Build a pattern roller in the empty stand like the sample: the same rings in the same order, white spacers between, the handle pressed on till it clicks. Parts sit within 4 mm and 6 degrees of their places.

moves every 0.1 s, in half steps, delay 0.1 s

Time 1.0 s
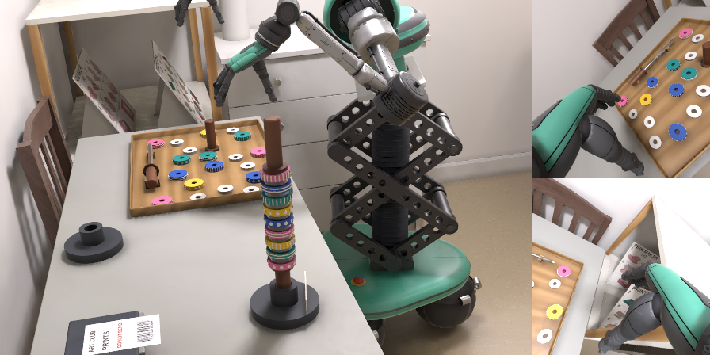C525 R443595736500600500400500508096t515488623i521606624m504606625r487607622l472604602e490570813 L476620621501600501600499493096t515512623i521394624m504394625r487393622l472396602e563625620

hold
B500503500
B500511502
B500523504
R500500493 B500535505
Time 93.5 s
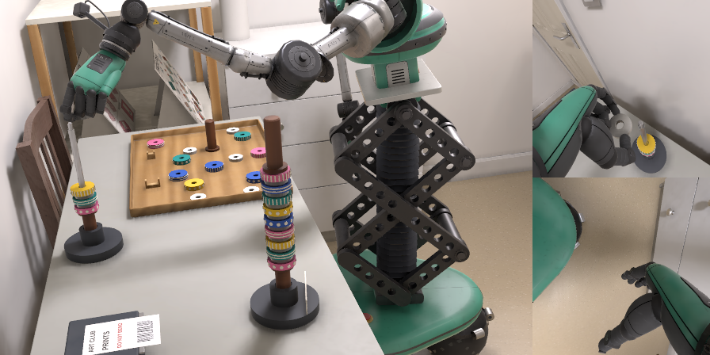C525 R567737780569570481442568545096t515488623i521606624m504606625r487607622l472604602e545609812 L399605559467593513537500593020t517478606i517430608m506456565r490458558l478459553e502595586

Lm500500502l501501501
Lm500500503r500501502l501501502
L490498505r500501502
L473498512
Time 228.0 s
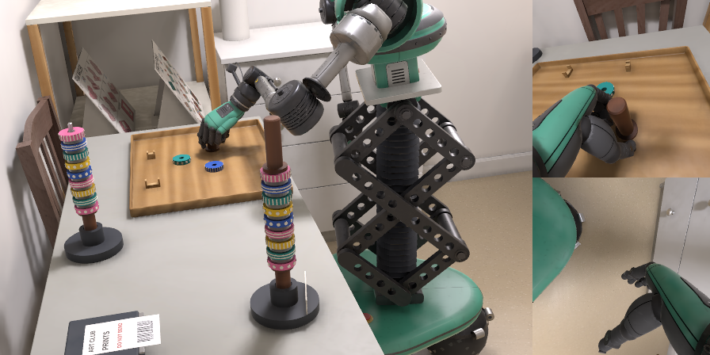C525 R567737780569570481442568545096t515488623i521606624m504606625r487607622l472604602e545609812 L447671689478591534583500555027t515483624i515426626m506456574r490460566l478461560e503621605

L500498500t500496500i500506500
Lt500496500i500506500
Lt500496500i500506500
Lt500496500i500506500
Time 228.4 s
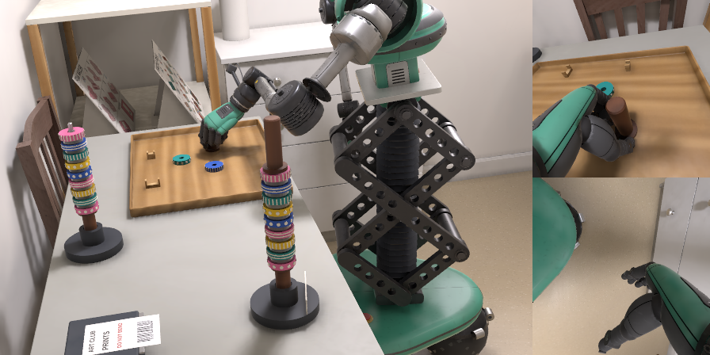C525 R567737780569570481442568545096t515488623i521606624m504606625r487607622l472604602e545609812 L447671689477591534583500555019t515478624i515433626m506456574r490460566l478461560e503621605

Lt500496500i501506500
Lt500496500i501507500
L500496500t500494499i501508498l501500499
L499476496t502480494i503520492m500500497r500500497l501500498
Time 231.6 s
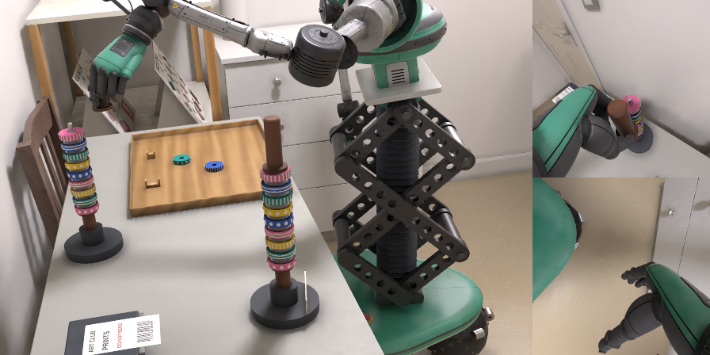C525 R567737780569570481442568545096t515488623i521606624m504606625r487607622l472604602e545609812 L405600572463591516539499592011t515473624i516440625m507455563r490457556l478459551e513585575

L477496442e484486510
L489498469
L497500491
L500500500
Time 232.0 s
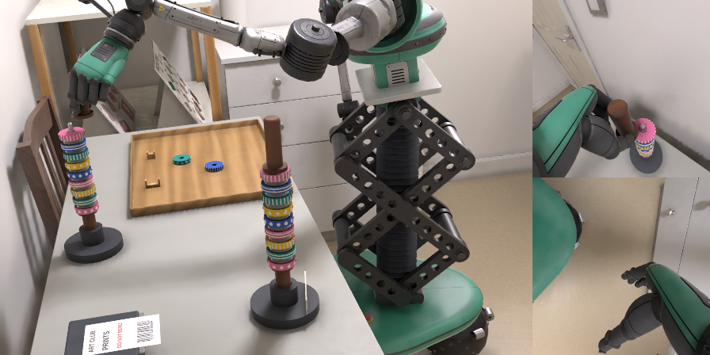C525 R567737780569570481442568545096t515488623i521606624m504606625r487607622l472604602e545609812 L401598559462591515537500593011t515473624i516440625m507455563r490457556l478459551e510583577

hold
hold
L481500506
L463502511
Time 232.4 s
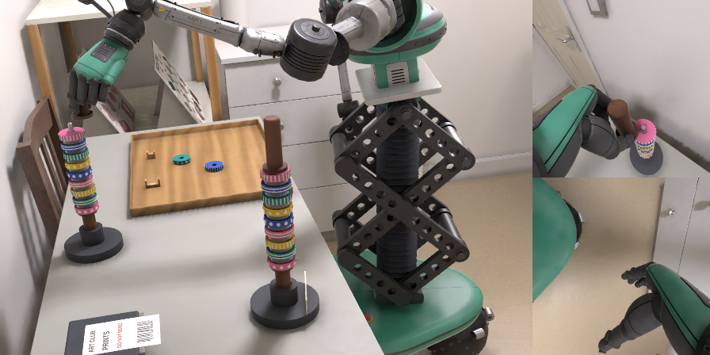C525 R567737780569570481442568545096t515488623i521606624m504606625r487607622l472604602e545609812 L400599559462591515537500593011t515473624i516440625m507455563r490457556l478459551e510583577

L458506514
L468510508
L484512503
L496512501
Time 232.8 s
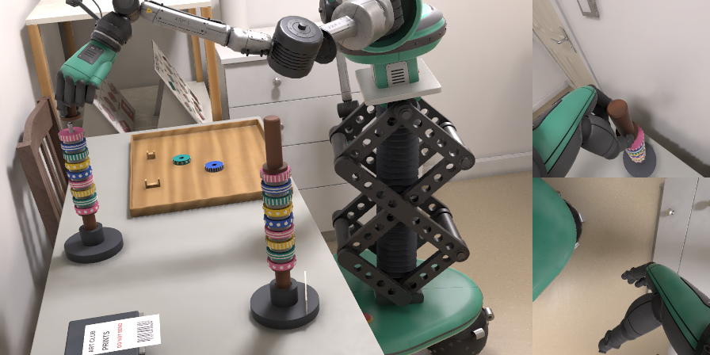C525 R567737780569570481442568545096t515488623i521606624m504606625r487607622l472604602e545609812 L393600561462591515537500593011t515473624i516440625m507455563r490457556l478459551e503582582

L500514500
L500516500502500501500
L500512500
hold
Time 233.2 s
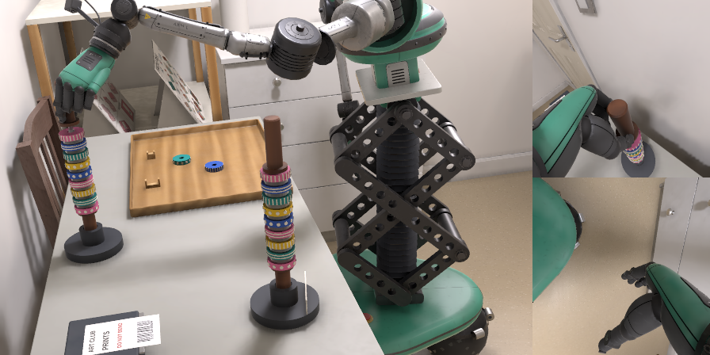C525 R567737780569570481442568545096t515488623i521606624m504606625r487607622l472604602e545609812 L393603561462591515537500593011t515473624i516440625m507455563r490457556l478459551e503583583

hold
hold
hold
L500502500
L500506500
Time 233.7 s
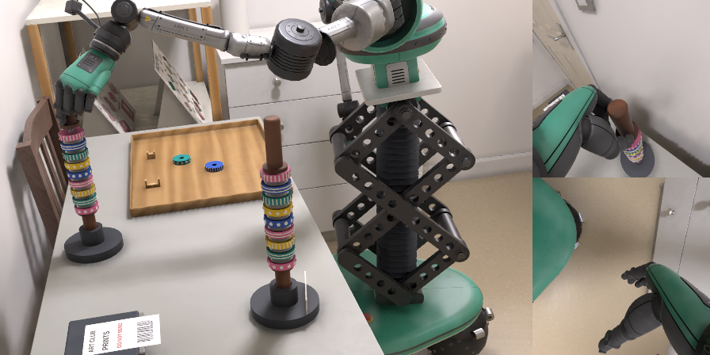C525 R567737780569570481442568545096t515488623i521606624m504606625r487607622l472604602e545609812 L393604561462591516537499593011t515473624i516440625m507455563r490457556l478459551e503583582

L500510500
L500512500
L500512500
L502512501
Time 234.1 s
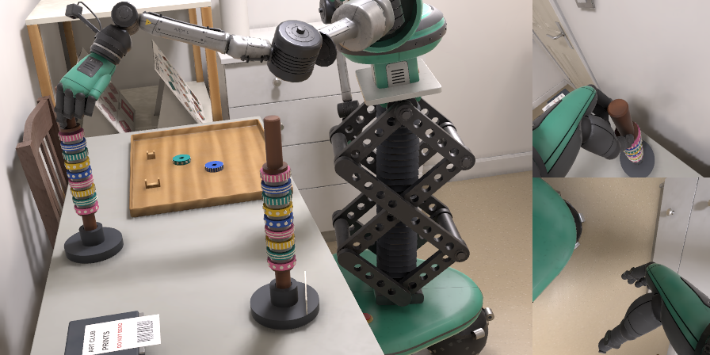C525 R567737780569570481442568545096t515488623i521606624m504606625r487607622l472604602e545609812 L393605561461591516537500593011t516473624i516440625m507455563r490457556l478459551e503584582

L500516500
L499520497
L499524497
L499530497
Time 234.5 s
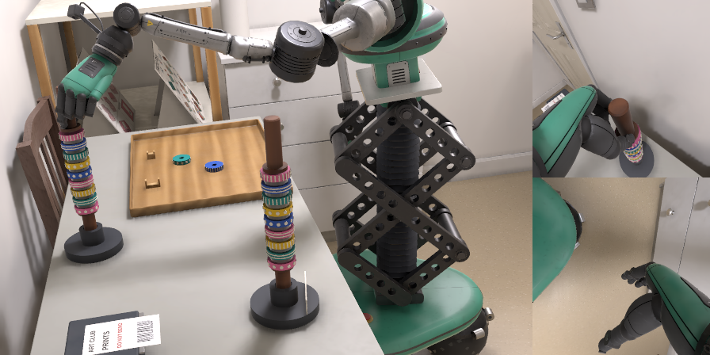C525 R567737780568570481442568545096t515488623i521606624m504606625r487607622l472604602e545609812 L393606561460591516537500593011t517473624i516440625m507455563r490457556l478459551e504585582

L498534499
L496536499
L496542499
L496546499
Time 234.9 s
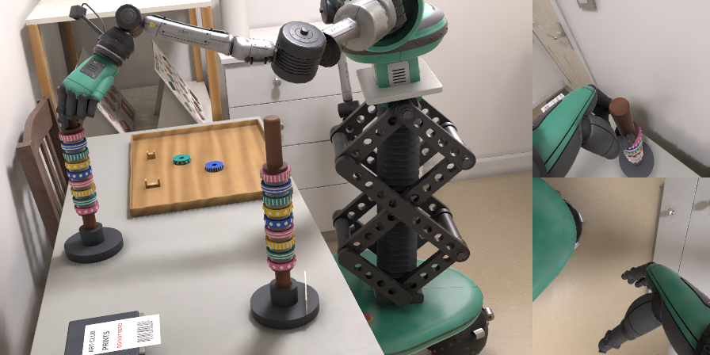C525 R567737780568571481442568545096t515488623i521606624m504606625r487607622l472604602e545609812 L393606561459590515537501593011t517473624i516440625m507455563r490457556l478459551e504585582

L496552499
L494556498
L491508495501500498500
hold
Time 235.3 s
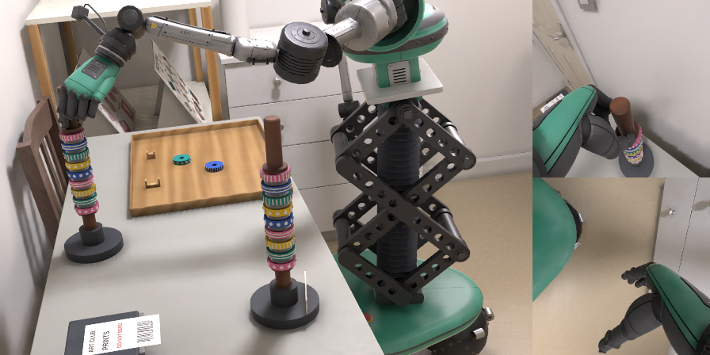C525 R567737780568571481442568545096t515488623i521606624m504606625r487607622l472604602e545609812 L394606561458590515537502593011t518474624i517440625m507455563r490457556l478459551e505586581

hold
hold
hold
L500510500
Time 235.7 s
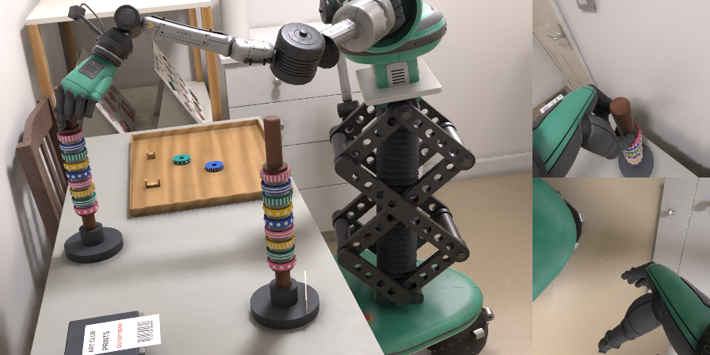C525 R567737780568570481442568545096t515488623i521606624m504606625r487607622l472604602e545609812 L393606561459590515537501593011t517474624i516440625m507455563r490457556l478459551e504586581

hold
L499508497
L498502499
L498496499
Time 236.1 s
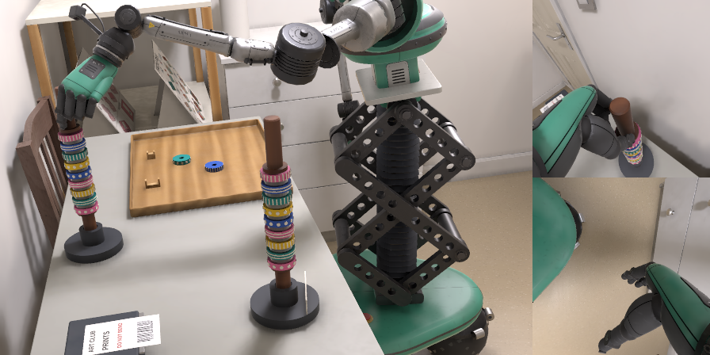C525 R567737780568570481442568545096t515488623i521606624m504606625r487607622l472604602e545609812 L393606561459590515537501593011t517474624i516440625m507455563r490457556l478459551e505586581

L498492499
R500500500
L500492500i507534482l500499500
hold
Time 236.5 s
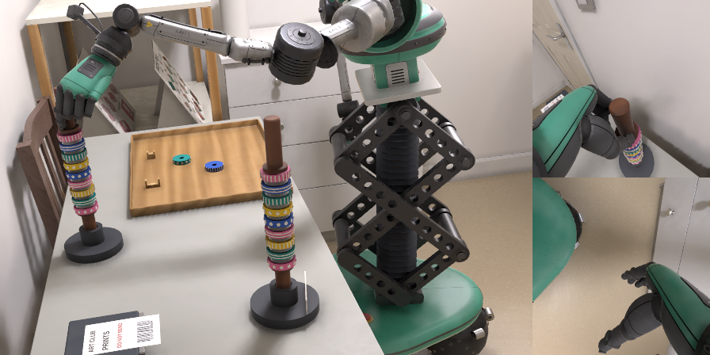C525 R567737780569570481442568545096t515488623i521606624m504606625r487607622l472604602e545609812 L392606561460590515537501593011t517473624i516440625m507455563r490457556l478459551e504585582

hold
hold
L502500501
L502504501
L502504501
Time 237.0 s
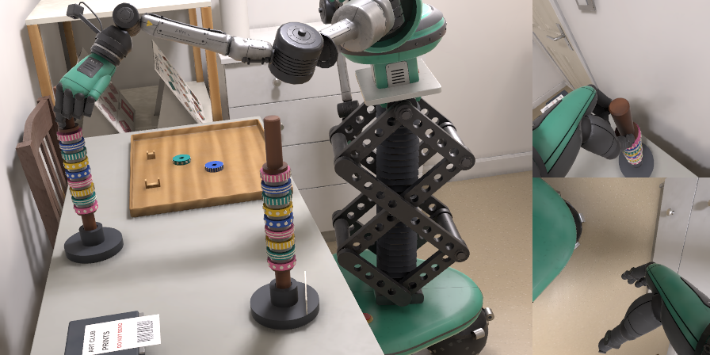C525 R567737780569570481442568545096t515488623i521606624m504606625r487607622l472604602e545609812 L392605561460590515537501593011t517474624i516440625m507455563r490457556l478458551e504585582

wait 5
L500502500
hold
hold
Lt501482495i503518493
Lt499500500i500501500
Lt500501500i500499500
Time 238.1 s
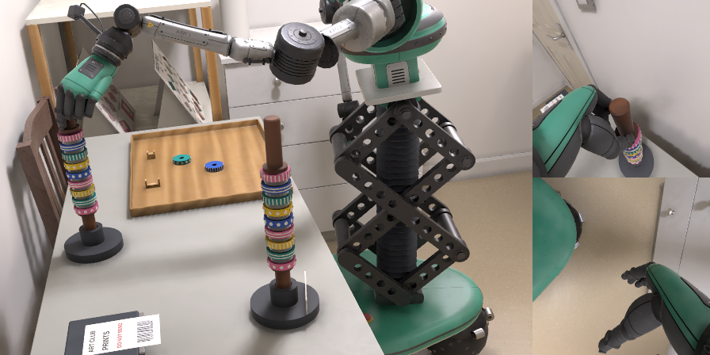C525 R567737780569570481442568545096t515488623i521606624m504606625r487607622l472604602e545609812 L392606561459590515537501593012t517474624i515440625m507455563r490457556l478458551e504585582

Lt500501500i500498500
Lt500501500i500498500
L501502498t500502500i500498500
Lt500507500i500490500m500502503r500502504l500502503
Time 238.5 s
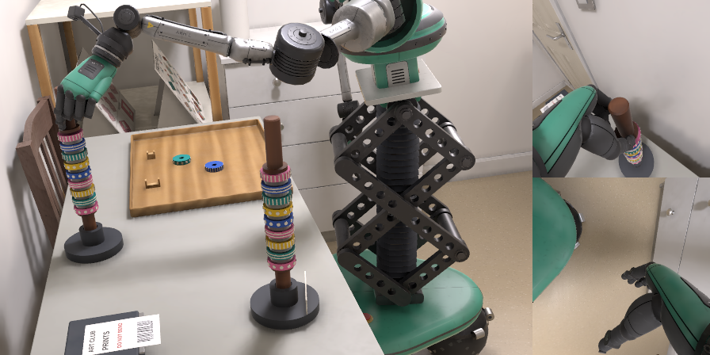C525 R567737780569570481442568545096t515488623i521606624m504606625r487607622l472604602e545609812 L392606561459590515537501593016t516476625i515437626m507455563r490457556l478458551e504585582

Lt499511500i500485500m500502505r500501504l500501503
Lt499510500i500486500m500501507r500502507l501502506
Lt499505500m500500506l501500504
Lt499500500m499499506r500500504l500500503
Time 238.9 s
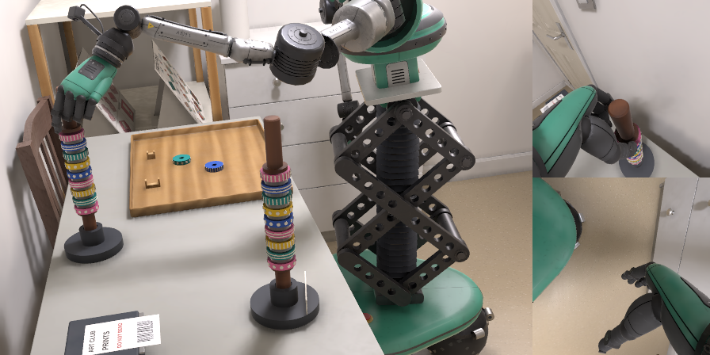C525 R567737780569570481442568545096t515488623i521606624m504606625r487607622l472604602e545609812 L393606561459590515537501593032t516487625i515422626m507457569r490459561l478460555e504586581

Lr500500502l500500502
L509498497m500500503r500500502
L528494490
L550490489l500500501
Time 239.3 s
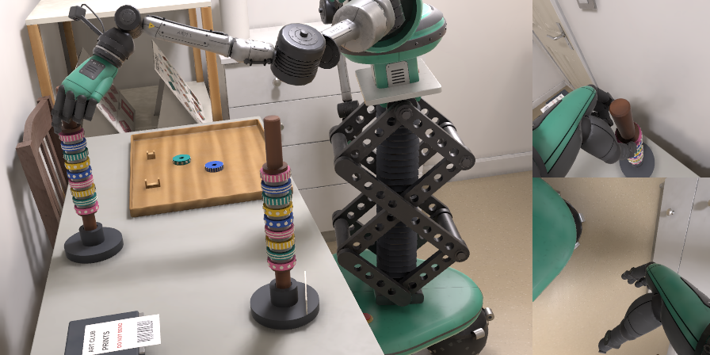C525 R567737780569570481442568545096t515488623i521606624m504606625r487607622l472604602e545609812 L394606560459590515537501593032t515486625i515421626m506456574r490459565l478460558e505586581

L564490498r500501501
L567490522
L564494550l501501501
L560498574
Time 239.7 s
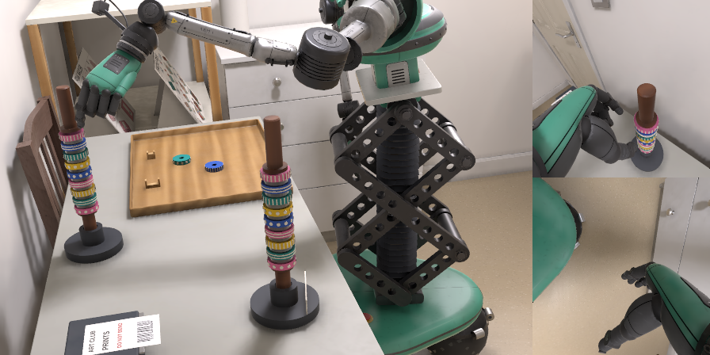C525 R567737780569570481442568545096t515488623i521606624m504606625r487607622l472604602e545609812 L406604562459590515537501593032t515486625i515421626m507457574r490460566l478460559e516586573

L559498584e545488477
L558498586
L557498584
L547500574
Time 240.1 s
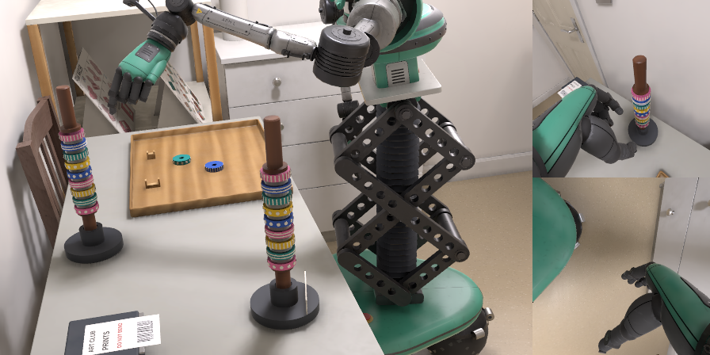C525 R567737780569570481442568545096t515488623i521606624m504606625r487607622l472604602e545609812 L418604578459590515537501593032t515486625i515421626m507457574r490460566l479461560e525585568

L536500556
L522500537
L511500516
hold
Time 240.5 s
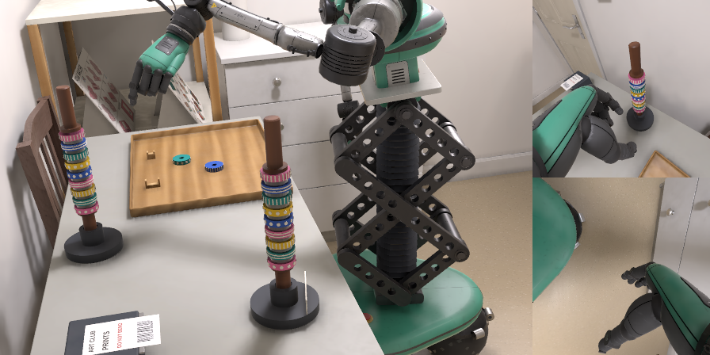C525 R567737780569570481442568545096t515488623i521606624m504606625r487607622l472604602e545609812 L425604588459590515537501593032t515486625i515421626m507457574r490460566l479461560e528584567

hold
hold
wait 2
L499498502
hold
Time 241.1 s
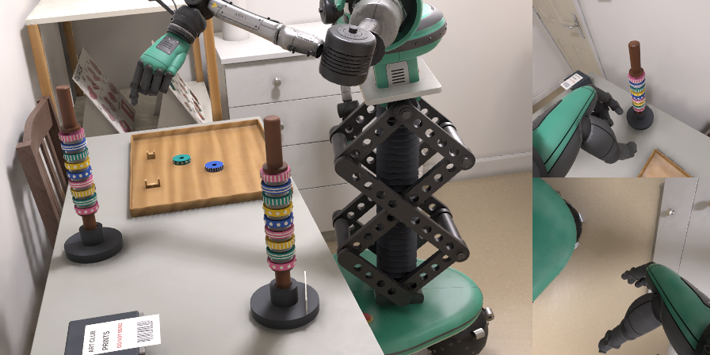C525 R567737780569570481442568545096t515488623i521606624m504606625r487607622l472604602e545609812 L425604588459590515537501593032t515486625i515421626m507457574r490460566l479461560e528584567

hold
hold
hold
hold
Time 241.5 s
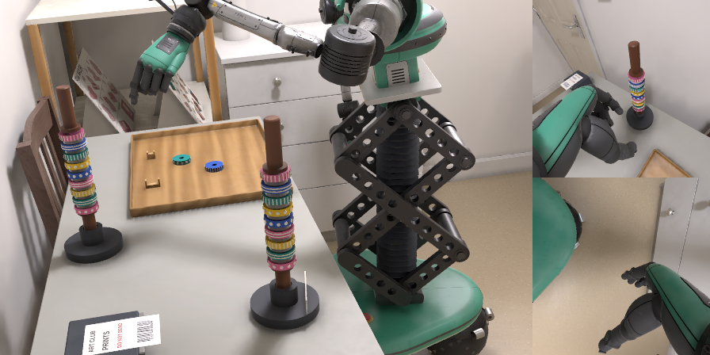C525 R567737780569570481442568545096t515488623i521606624m504606625r487607622l472604602e545609812 L425604589459590515537501593032t515486625i515421626m507457574r490460566l479461560e527584567

hold
hold
hold
hold
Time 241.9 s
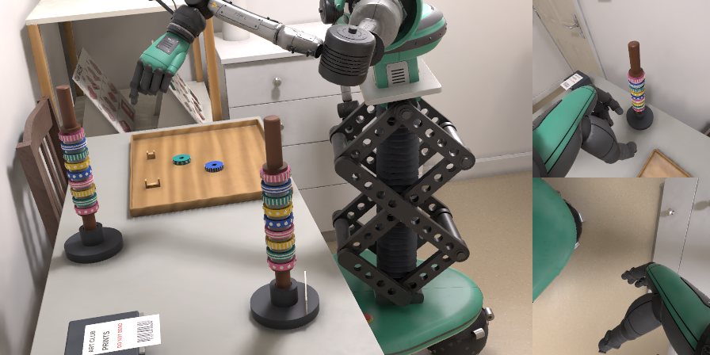C525 R567737780569570481442568545096t515488623i521606624m504606625r487607622l472604602e545609812 L425604589459590515537501593032t515486625i515421626m507457574r490460566l479461560e527584567

done
